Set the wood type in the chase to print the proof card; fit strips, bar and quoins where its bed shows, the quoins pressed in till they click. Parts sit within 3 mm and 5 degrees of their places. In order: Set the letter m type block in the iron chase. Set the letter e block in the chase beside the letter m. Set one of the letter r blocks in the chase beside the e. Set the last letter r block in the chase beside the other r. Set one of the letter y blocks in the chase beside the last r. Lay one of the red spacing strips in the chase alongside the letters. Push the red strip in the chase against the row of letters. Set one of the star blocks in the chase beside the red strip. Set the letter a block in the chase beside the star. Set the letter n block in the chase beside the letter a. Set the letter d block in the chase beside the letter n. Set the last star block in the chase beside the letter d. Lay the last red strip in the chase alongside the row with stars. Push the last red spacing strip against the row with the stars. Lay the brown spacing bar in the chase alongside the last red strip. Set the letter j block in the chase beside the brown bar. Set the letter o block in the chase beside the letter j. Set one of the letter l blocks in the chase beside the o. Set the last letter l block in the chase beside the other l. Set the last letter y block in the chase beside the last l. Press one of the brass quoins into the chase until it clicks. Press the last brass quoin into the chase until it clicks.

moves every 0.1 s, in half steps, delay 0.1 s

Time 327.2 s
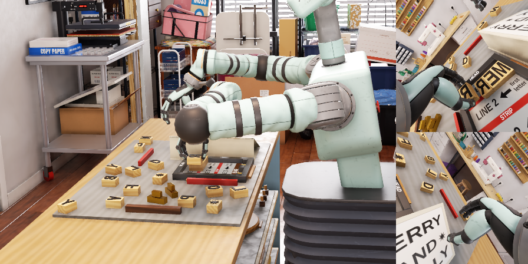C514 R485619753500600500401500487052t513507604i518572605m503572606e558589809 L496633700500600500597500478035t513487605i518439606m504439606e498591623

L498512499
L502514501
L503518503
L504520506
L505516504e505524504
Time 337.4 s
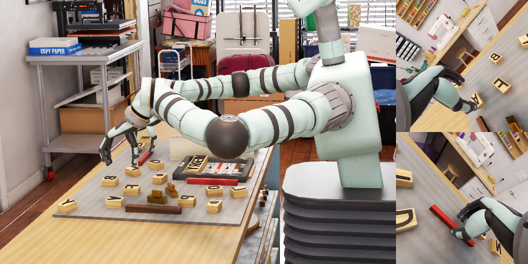C514 R458638739500600500402500522025t513521604i518558605m503558605e536599785 L451618647500600500597500477053t513494605i518428606m504428606e516587581

hold
R503496503 L501498503
R502496505
L503496503
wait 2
R504510500t500502500i500498500m500497500
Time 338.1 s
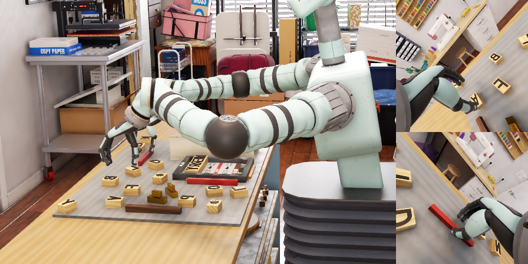C514 R458638740500600500402500522025t513521604i518558605m503558605e537599786 L451619648500600500597500477053t513494605i518428606m504428606e516587582

R504520500t500504500i500496500m500495500
R504518501t500504500i500496500m500494500
R502510501t500504500i500496500m500494500
Rt500504500i500495500m500494500
Rt500504500m500494500
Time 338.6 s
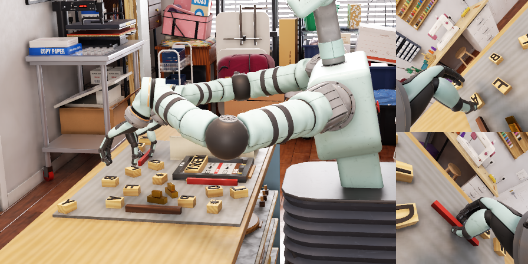C514 R458643740500600500402500522014t513525604i518553605m503551606e537601785 L451619648500600500597500477053t513494605i518428606m504428606e516587582

Rt500504500i500495500m500494500
Rt500504500i500495500m500494499
Rt500499500i500495500m500499499
R504498501i500495500
Rt500505499i500498499m500497499
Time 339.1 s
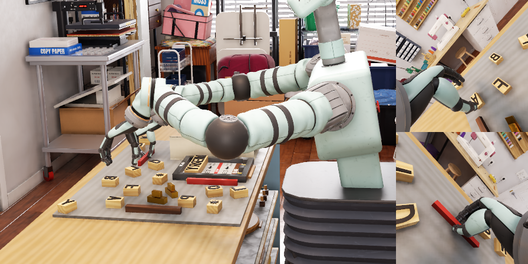C514 R458643740500600500402500522008t513526605i518547606m503547606e537601785 L451619648500600500597500477053t513494605i518428606m504428606e516587582

R502496501t500512497i499496498m501495499
R502488501t501516495i499494497m501494498
R504476500t501516495i499492497m501494497
R516446491502500501500i499491496
R531418480m500493496
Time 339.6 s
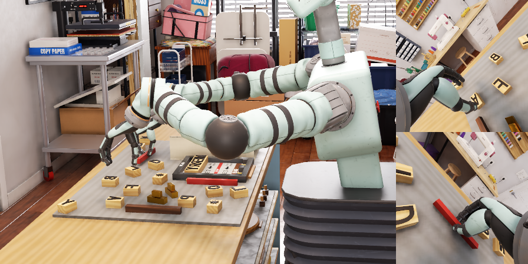C514 R459639740500600500402500522005t513529605i518547605m504546606e537598786 L451619648500600500597500477053t513494605i518428606m504428606e516587582

R560406461
R587408442
R602434432503500499500
R606464427503500497500
R607484428503500497500
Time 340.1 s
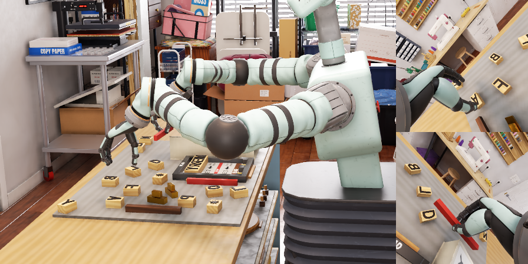C514 R479619726499600502402499522005t513528605i517546605m504545605e535585786 L451618648500600500597500477053t513494605i518428606m504428606e516587582

R608496426
R605518429501500496500
R596540436503500497500
R570562452
R543572472e484544468
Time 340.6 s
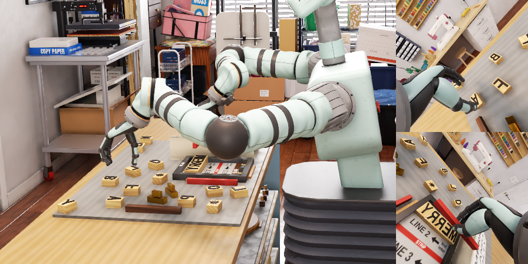C514 R505625707500600504402499521005t513528605i517546605m504545605e529577774 L451618648500600500597500477053t513494605i518428606m504428606e515587582

R521556489e492548486
R509530499e499532497
R504512501
hold
hold
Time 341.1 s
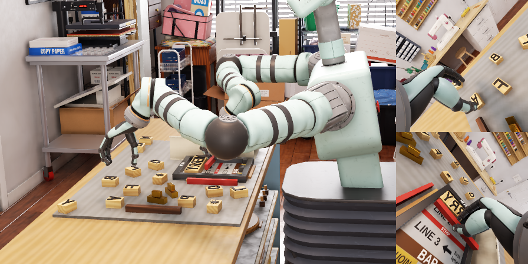C514 R509636705501600504402500522005t513528605i517546605m504545605e528583772 L451619648500600500597500477053t513494605i518428606m504428606e516587582

hold
hold
hold
R504502501503488499500
R503508499505478498500
R502508501503484499500
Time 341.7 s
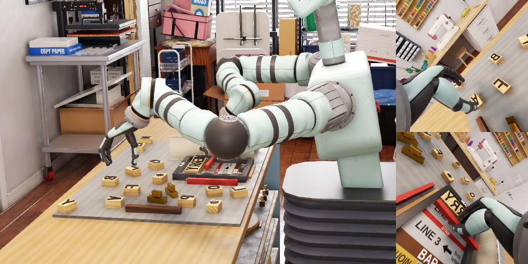C514 R509637705501600506401501516005t513528605i517546605m504545605e529586773 L451619648500600500597500477053t513494605i518428606m504428606e516587582

R502506501
R503504499
R503504497
R503504497497500501500
R504506501495500502500t499515495i500492497m500494497
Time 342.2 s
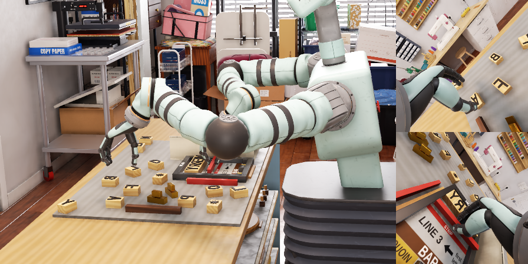C514 R509639704501600506401501511005t513528605i517546605m504545605e529589773 L451619648500600500597500477053t513494605i518428606m504428606e516587582

R505508504493500502500
R505508504493500502500
R506506502
R504502501
hold
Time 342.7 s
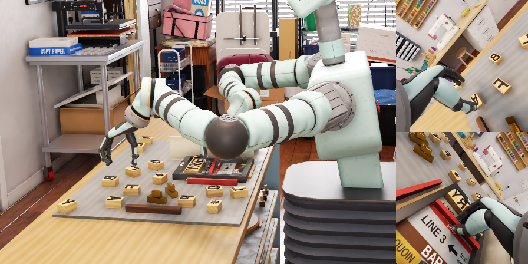C514 R509641704500600502401500511005t513528605i517546605m503545605e530592776 L451619648500600500597500477053t513494605i518428606m504428606e516587582

hold
hold
R504498501t500507498i500496499m500497499
Rt499500500i500499500m500499500
R502498501t500499500i500501500m500501500
R502496501t500499500i500502500m500502500
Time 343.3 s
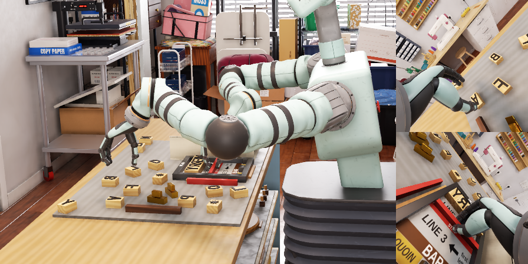C514 R510642704500600502401500511007t513527605i518547606m503546606e530593776 L451619648500600500597500477053t513494605i518428606m504428606e516587582

R504484501500498500500t500498500m500503500
R504468501500490500500t500498500i500503500m500503500
R506462500498466499500t500493500i500508500m500510500
R511464500498438499500t500488500i500514500m500515500
R514476501498410499500t500488500i500514500m501515500e549552568
